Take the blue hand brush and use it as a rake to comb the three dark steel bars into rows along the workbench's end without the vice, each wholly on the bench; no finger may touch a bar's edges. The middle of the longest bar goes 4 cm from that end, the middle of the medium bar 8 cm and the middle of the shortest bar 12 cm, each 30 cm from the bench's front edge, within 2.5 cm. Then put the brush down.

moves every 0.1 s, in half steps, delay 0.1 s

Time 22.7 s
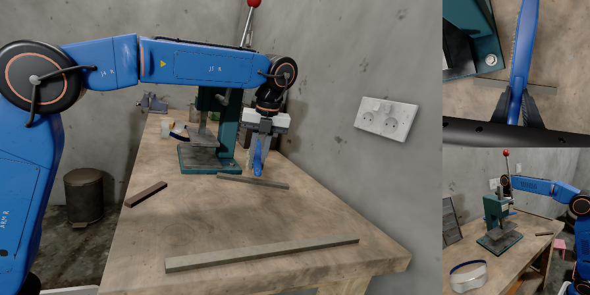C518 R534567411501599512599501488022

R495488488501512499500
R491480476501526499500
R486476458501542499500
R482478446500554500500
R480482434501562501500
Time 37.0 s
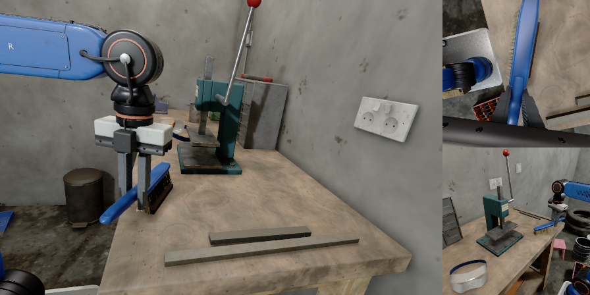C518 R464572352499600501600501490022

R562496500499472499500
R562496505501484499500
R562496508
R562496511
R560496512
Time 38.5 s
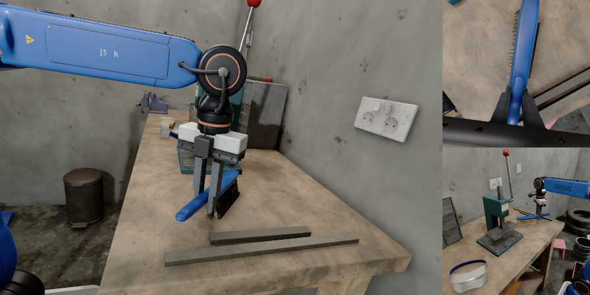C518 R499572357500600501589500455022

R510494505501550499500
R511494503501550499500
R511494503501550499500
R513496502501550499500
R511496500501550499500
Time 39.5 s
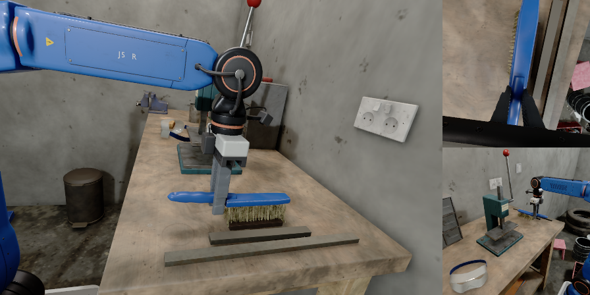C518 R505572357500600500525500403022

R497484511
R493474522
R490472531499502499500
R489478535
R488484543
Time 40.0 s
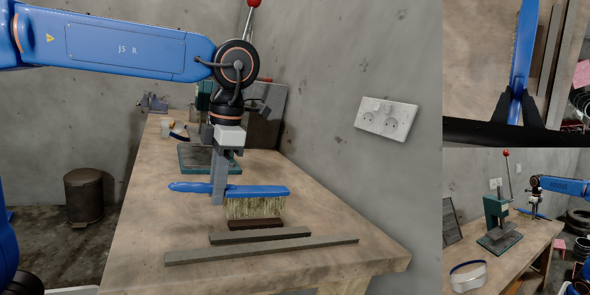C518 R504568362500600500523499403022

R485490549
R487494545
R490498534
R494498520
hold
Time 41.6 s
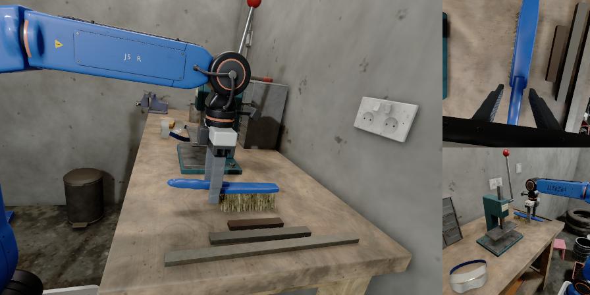C518 R502573372500600500523500403058

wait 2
R497476500
R497452500
R497430500
R494420500500500500504
R486414497
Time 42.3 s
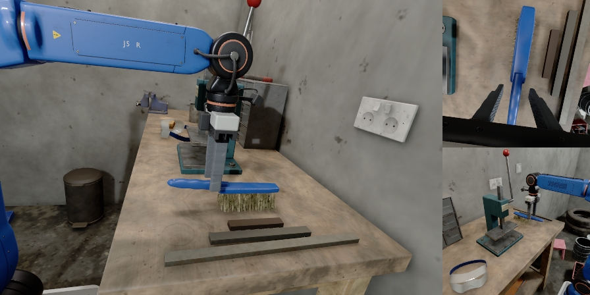C518 R501562372500600500523500403058

R476414495500500500510
R466416493
R459422491500500500503
R463438493
R473456495
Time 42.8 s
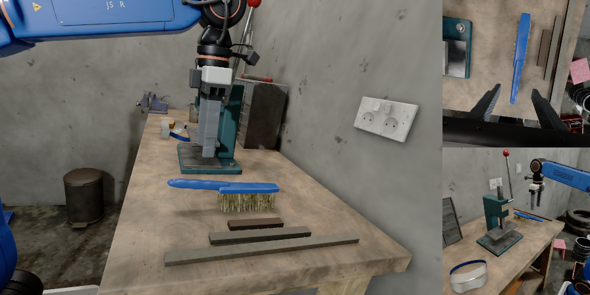C518 R494542370501600500523500403070

R486476497
R494488500
hold
hold
hold
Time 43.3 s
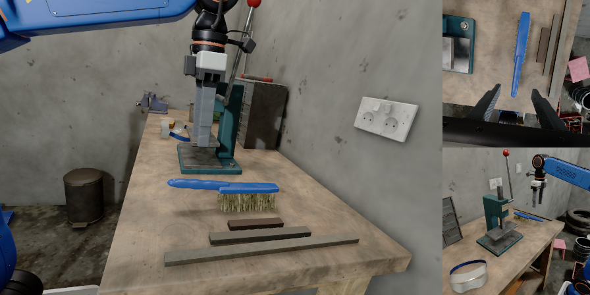C518 R492538370500600500523500403070

hold
hold
hold
hold
hold
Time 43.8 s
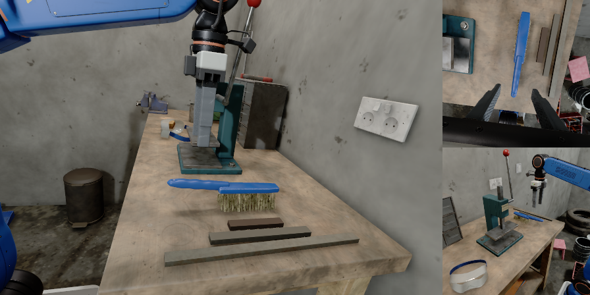C518 R492538370500600500523500403070

hold
hold
hold
hold
hold
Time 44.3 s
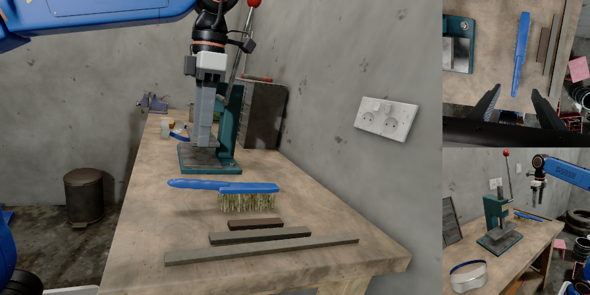C518 R492538370500600500523500403070

done
